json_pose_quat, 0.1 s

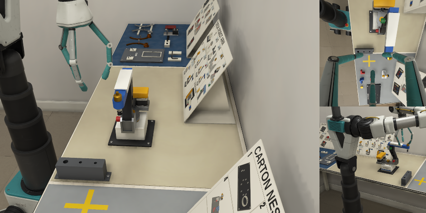R 426 -225 311, 8 -2 -100, 93 -36 8, 69, tips 0 -41 199, 36 20 200, -35 20 200. Base. Camera 764 -874 686, -19 82 -55, 98 22 -1
{"arm": {"position": [0.426, -0.225, 0.311], "rotation": [0.032, 0.825, 0.564, 0.027], "gripper": 0.069, "thumb": [0.000, -0.041, 0.199], "index": [0.036, 0.020, 0.200], "middle": [-0.035, 0.020, 0.200]}, "base": [0.000, 0.000, 0.000]}

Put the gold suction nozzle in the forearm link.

{"arm": {"position": [0.394, -0.229, 0.319], "rotation": [0.030, 0.825, 0.564, 0.024], "gripper": 0.070, "index": [0.036, 0.021, 0.200], "middle": [-0.036, 0.021, 0.200]}}
